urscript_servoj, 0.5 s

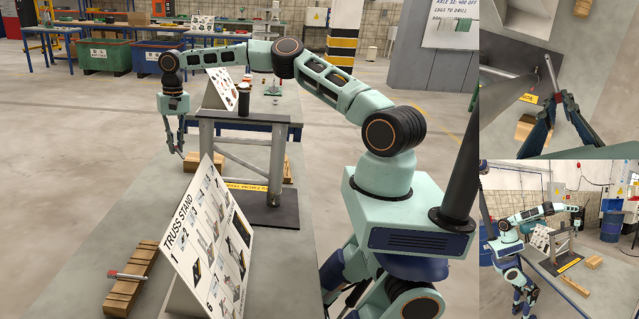R joints 49 69 63 55 -55 82 -122, 623 -265 209, -1 2 -100, 86 51 0, 14. Torso joints 391. Base. Camera 322 783 671, 7 -90 -42, -99 -10 4
servoj([0.8494, 1.1978, 1.0915, 0.9669, -0.9649, 1.4356, -2.1302])
rq_move(228)
set_torso([0.391])
set_base([0.000, 0.000, 0.0000])

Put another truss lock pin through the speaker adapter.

servoj([0.8872, 1.2001, 1.0168, 0.7009, -0.9077, 1.5374, -2.0770])
rq_move(255)
set_base([0.000, 0.000, 0.0001])
